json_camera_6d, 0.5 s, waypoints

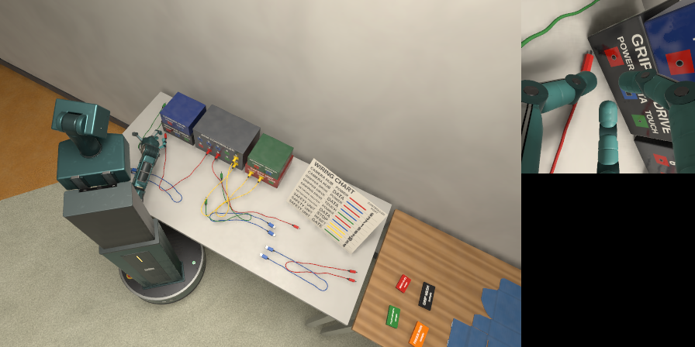R -541 -194 1834, 20 -46 86, 93 -18 -31, 25, tips 0 -21 153, 18 10 152, -18 10 153. Base. Camera 2449, 8 -46 -88
{"arm": {"position": [-0.541, -0.194, 1.834], "rotation": [-0.301, -0.867, -0.398, 0.933, -0.182, -0.310], "gripper": 0.025, "thumb": [0.000, -0.021, 0.153], "index": [0.018, 0.010, 0.152], "middle": [-0.018, 0.010, 0.153]}, "base": [0.000, 0.000, 0.000]}

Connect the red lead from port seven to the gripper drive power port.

{"arm": {"position": [-0.536, -0.176, 1.850], "rotation": [-0.419, -0.800, -0.429, 0.908, -0.368, -0.201], "gripper": 0.025, "thumb": [0.000, -0.021, 0.153], "index": [0.018, 0.010, 0.152], "middle": [-0.018, 0.010, 0.153]}, "base": [0.000, 0.000, 0.000]}
